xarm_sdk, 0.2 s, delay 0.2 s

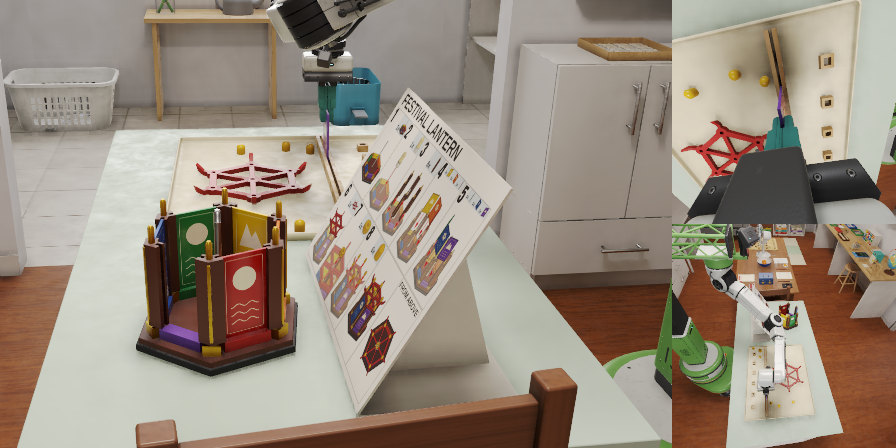R 531 -514 102, 0 -1 -100, -100 3 0, 4. Base. Camera 768 1096 557, -15 -91 -39, -99 15 2
arm.set_servo_cartesian([530.7, -514.5, 101.9, 180.0, -0.5, -91.7])
arm.set_gripper_position(34)
base.move(0.0, 0.0, 0.0)

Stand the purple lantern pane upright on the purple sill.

arm.set_servo_cartesian([530.7, -514.6, 110.5, 180.1, -0.6, -91.7])
arm.set_gripper_position(0)
base.move(0.0, 0.1, 0.0)
